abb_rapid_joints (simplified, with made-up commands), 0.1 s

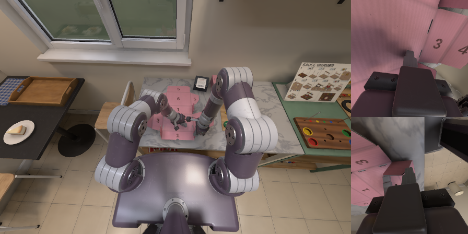R joints -5 29 42 105 50 14 47, 329 -123 90, -10 17 -98, -99 2 11, 0. L joints -18 52 52 57 79 34 -56, 430 -59 17, -1 -57 -82, 0 -82 57, 0. Torso joints 778. Base. Camera 7 2 857, 50 1 -86, 3 -100 0
T_ROB_R: MoveAbsJ [-5.3,29.4,42.1,104.5,49.9,13.8,47.2], v10, fine, tool0;
T_ROB_R: g_MoveTo 0.0;
T_ROB_L: MoveAbsJ [-17.8,52.4,51.8,57.0,79.0,33.9,-55.7], v10, fine, tool0;
T_ROB_L: g_MoveTo 0.0;
Set_torso [778.0];
Set_base [0.0,0.0,0.0];

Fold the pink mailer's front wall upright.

T_ROB_R: MoveAbsJ [-5.1,32.3,35.8,104.4,45.5,14.6,51.5], v300, fine, tool0;
T_ROB_R: g_MoveTo 0.4;
T_ROB_L: MoveAbsJ [-18.0,53.0,51.5,56.8,78.6,33.8,-55.3], v30, fine, tool0;
